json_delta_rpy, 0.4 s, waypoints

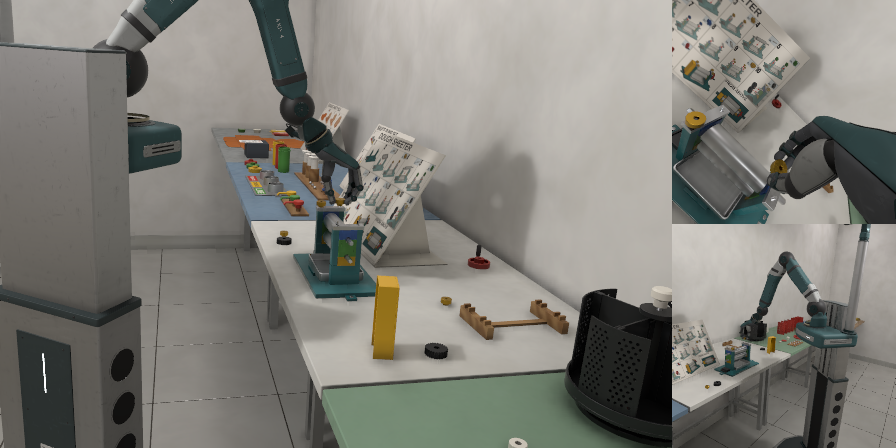R 387 -352 1060, 1 0 -100, 65 -76 1, 17, tips 15 31 124, 22 63 125, 4 62 125. Base. Camera -943 -892 1389, 89 37 -26, 39 -92 6

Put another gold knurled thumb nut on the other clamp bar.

{"arm": {"position": {"x": -33.9, "y": -9.2, "z": -20.7}, "rotation": {"roll": -0.3, "pitch": 0.5, "yaw": -3.2}, "grip": 0.02, "thumb": {"thumb_x": 1.0, "thumb_y": 11.0, "thumb_z": -3.0}, "index": {"index_x": -0.7, "index_y": -7.5, "index_z": -2.4}, "middle": {"middle_x": 0.4, "middle_y": -3.6, "middle_z": -1.6}}}
